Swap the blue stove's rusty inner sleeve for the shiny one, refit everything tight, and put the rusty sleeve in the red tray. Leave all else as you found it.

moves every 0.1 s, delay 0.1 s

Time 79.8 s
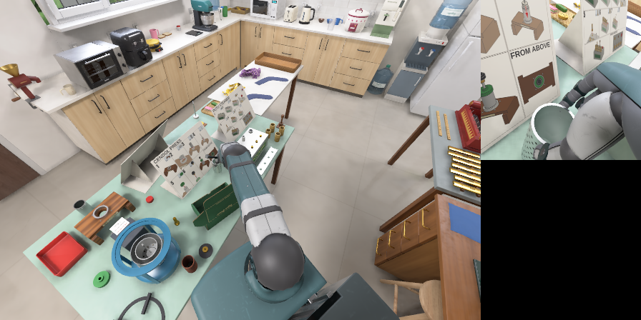C549 R459734453463593507518500598033t515513624i515577625m506545563e493622362

R490481480500497500500
R486476473499497500500
R483471467499496500500
R482468464500495500500
R480467462500494500500
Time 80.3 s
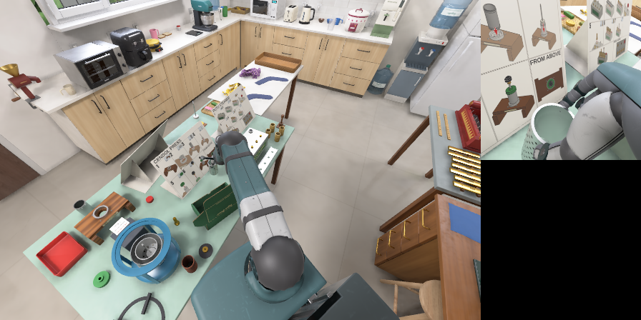C549 R452722439463593505512499599033t515513624i515577625m506545563e488600359

R480467462499494500500
R479467461499494500500
R479467461499494500500
R479468461499494500500
R478468461499493500500
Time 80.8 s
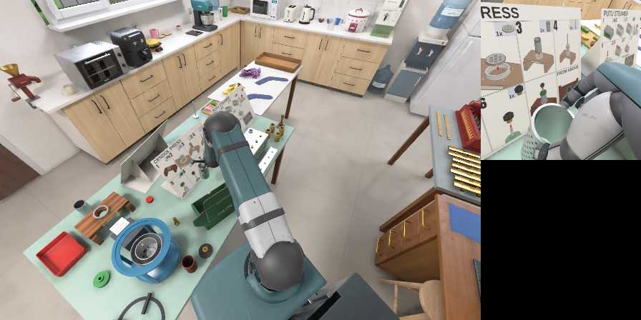C549 R443704419463593501502499600033t515513624i515577625m506545563e483578349

R478469460499493500500t500517498
R478470459499493500500
R478472458499492500500
R477473458499492500500
R476475457499491500500
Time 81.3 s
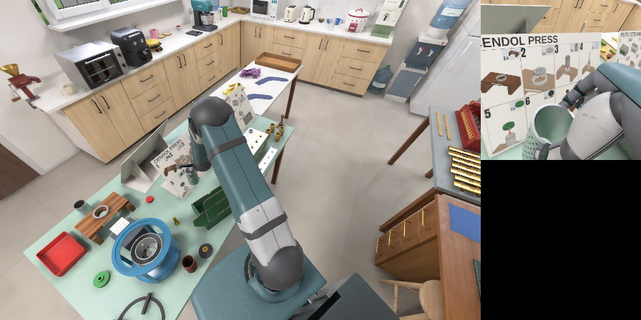C549 R432689397463593496489500599033t514513624i515577625m506545563e480561336

R476478456500491500500
R476480454500490500500
R475483453499490500500
R475487453499490500500
R474490452499489500500
